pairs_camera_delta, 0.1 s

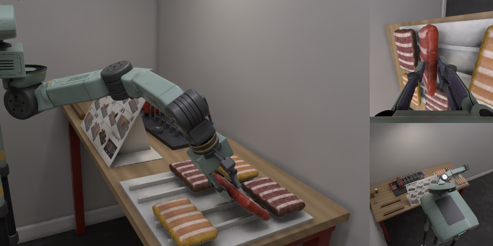R 108 156 814, 42 74 53, -77 60 -22, 29. Base. Camera 505, 5 -94 -34

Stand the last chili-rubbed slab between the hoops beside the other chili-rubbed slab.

position x=+0 y=-23 z=-8 rotation rx=+0.1 ry=+0.2 rz=-0.5 grip=-10 | base forward=+0 left=+0 turn_left=+0.0
